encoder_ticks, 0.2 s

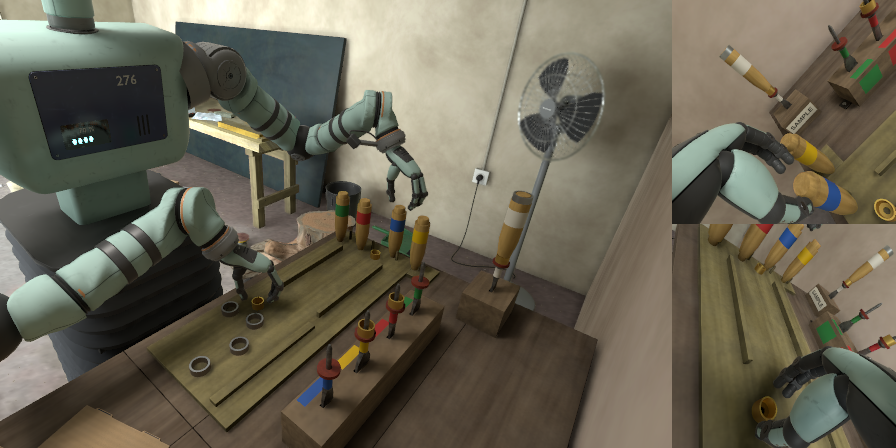R joints 46 14 -70 113 43 -99 81, 325 98 28, 1 -1 -100, 76 65 1, 36, tips 12 15 105, 20 64 106, 5 63 105. L joints 5 49 20 120 81 -102 43, 423 428 144, 1 0 -100, -100 0 -1, 36, tips 13 -15 105, 20 -64 105, 5 -64 105. Torso joints 252. Base. Camera 774 -250 491, -54 69 -48, 77 64 5
2567,2209,1247,3331,2532,926,2973,36,12,15,105,20,64,106,5,63,105,2102,2601,2278,3411,2966,882,2540,36,13,-15,105,20,-64,105,5,-64,105,252,0,0,2048

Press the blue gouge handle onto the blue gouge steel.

2567,2210,1248,3333,2532,924,2973,36,12,16,105,20,64,106,5,63,105,2103,2601,2278,3412,2966,882,2542,36,13,-15,105,20,-64,105,5,-63,105,252,0,0,2048
